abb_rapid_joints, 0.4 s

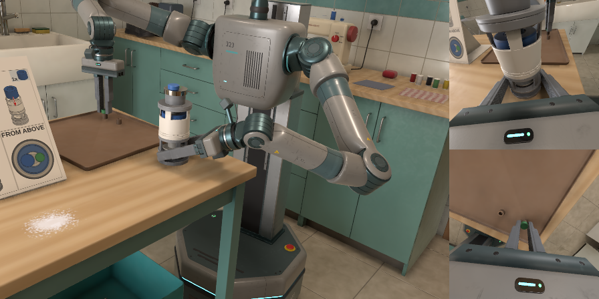R joints 124 58 -124 126 -79 75 49, 476 -310 36, 0 0 -100, 23 -97 0, 19. L joints 41 42 -41 115 94 -54 148, 572 52 26, 17 -90 -41, -98 -18 0, 83. Torso joints 594. Base. Camera 1387 708 473, -79 -47 -38, -54 84 8
T_ROB_R: MoveAbsJ [123.5,57.5,-124.4,126.5,-78.9,75.5,48.7], vmax, fine, tool0;
T_ROB_R: g_MoveTo 19.3;
T_ROB_L: MoveAbsJ [41.3,42.5,-40.6,115.1,94.0,-54.2,147.6], vmax, fine, tool0;
T_ROB_L: g_MoveTo 83.3;
Set_torso [594.2];
Set_base [0.0,0.0,0.0];

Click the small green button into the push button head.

T_ROB_R: MoveAbsJ [129.9,53.5,-120.5,123.5,-69.4,80.4,48.4], vmax, fine, tool0;
T_ROB_R: g_MoveTo 0.0;
T_ROB_L: MoveAbsJ [41.2,42.5,-40.7,115.0,94.1,-54.2,147.5], vmax, fine, tool0;
T_ROB_L: g_MoveTo 73.3;
